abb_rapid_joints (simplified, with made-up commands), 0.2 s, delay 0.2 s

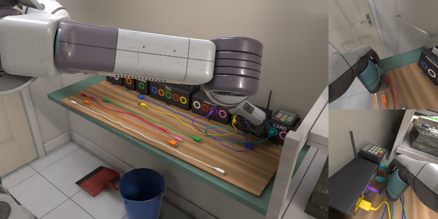R joints 90 53 -114 88 -138 72 -34, 745 -487 55, 32 3 -95, 10 -100 0, 2, tips 24 43 133, 27 74 135, 9 56 78. L joints 108 50 -129 122 -123 96 -2, 558 330 150, 28 4 -96, 9 -100 -2, 11, tips 24 -36 133, 26 -81 135, 8 -54 93. Torso joints 558. Base. Camera -223 -839 730, 66 55 -51, 64 -77 0
T_ROB_R: MoveAbsJ [90.2,53.5,-113.5,87.5,-137.9,71.8,-33.9], v10, fine, tool0;
T_ROB_R: g_MoveTo 1.9;
T_ROB_R: Set_thumb [24.3,42.7,132.6];
T_ROB_R: Set_index [27.0,74.0,134.9];
T_ROB_R: Set_middle [8.9,56.2,78.1];
T_ROB_L: MoveAbsJ [108.4,49.5,-128.5,121.6,-122.6,96.2,-1.7], v10, fine, tool0;
T_ROB_L: g_MoveTo 11.3;
T_ROB_L: Set_thumb [24.1,-35.9,133.3];
T_ROB_L: Set_index [26.4,-80.6,135.2];
T_ROB_L: Set_middle [8.4,-54.4,92.7];
Set_torso [558.1];
Set_base [0.0,0.0,0.0];

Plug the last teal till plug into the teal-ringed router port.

T_ROB_R: MoveAbsJ [90.2,53.3,-113.5,87.4,-138.4,71.7,-33.6], v10, fine, tool0;
T_ROB_R: g_MoveTo 0.0;
T_ROB_R: Set_thumb [25.6,51.1,128.7];
T_ROB_R: Set_index [28.7,65.0,130.7];
T_ROB_R: Set_middle [8.9,56.1,78.1];
T_ROB_L: g_MoveTo 11.0;
T_ROB_L: Set_thumb [24.3,-36.4,132.5];
T_ROB_L: Set_index [26.4,-80.7,135.3];
T_ROB_L: Set_middle [8.4,-54.5,92.8];
